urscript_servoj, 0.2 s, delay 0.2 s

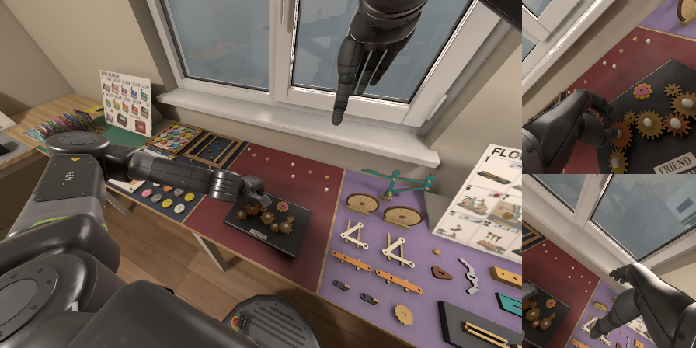R joints 116 9 -65 93 75 -113 77, 436 28 432, 0 0 -100, 100 0 0, 96, tips 15 -12 123, 21 106 124, 4 106 125, -13 107 122, -28 104 102. L joints 86 61 -106 131 33 -66 83, 411 207 53, 0 0 -100, -100 7 0, 16, tips 15 -31 125, 24 -62 126, 6 -62 125, -10 -40 66, -22 -40 59. Torso joints 250. Camera 106 35 576, 61 29 -74, 40 -92 -3
servoj([2.0189, 0.1638, -1.1335, 1.6292, 1.3018, -1.9641, 1.3511]) # right
rq_move(0) # right
set_thumb([0.015, -0.012, 0.123]) # right
set_index([0.021, 0.106, 0.124]) # right
set_middle([0.004, 0.106, 0.125]) # right
set_ring([-0.013, 0.107, 0.122]) # right
set_little([-0.028, 0.104, 0.102]) # right
servoj([1.4980, 1.0659, -1.8548, 2.2877, 0.5707, -1.1497, 1.4401]) # left
rq_move(213) # left
set_thumb([0.015, -0.031, 0.125]) # left
set_index([0.024, -0.062, 0.126]) # left
set_middle([0.006, -0.062, 0.125]) # left
set_ring([-0.010, -0.040, 0.066]) # left
set_little([-0.022, -0.040, 0.059]) # left
set_torso([0.250])

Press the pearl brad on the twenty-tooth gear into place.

servoj([2.0215, 0.1611, -1.1332, 1.6243, 1.3019, -1.9645, 1.3489]) # right
servoj([1.5119, 1.0715, -1.8778, 2.2879, 0.5638, -1.1356, 1.4469]) # left
rq_move(217) # left
set_thumb([0.015, -0.032, 0.124]) # left
set_little([-0.021, -0.039, 0.059]) # left
set_torso([0.249])
